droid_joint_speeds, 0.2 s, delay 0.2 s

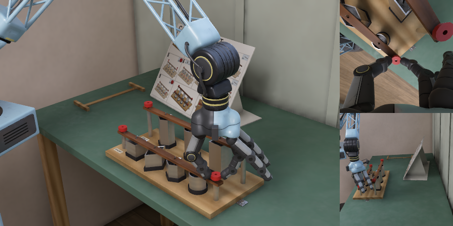R joints 40 43 -44 106 40 48 -38, 254 -615 103, 1 0 -100, 40 -92 0, 20, tips 0 -23 176, 30 120 161, 0 20 177, -30 119 161. Torso joints 519. Base. Camera -624 -1020 719, 77 47 -43, 50 -87 -5

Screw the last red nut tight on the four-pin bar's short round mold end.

[-0.23, 0.17, -0.36, 0.01, 0.32, 0.17, 1.52, 0.97, 0.000, 0.008, -0.002, 0.000, -0.024, 0.013, 0.000, -0.010, -0.002, 0.000, -0.025, 0.013, -0.004, 0.000, 0.000, 0.00]
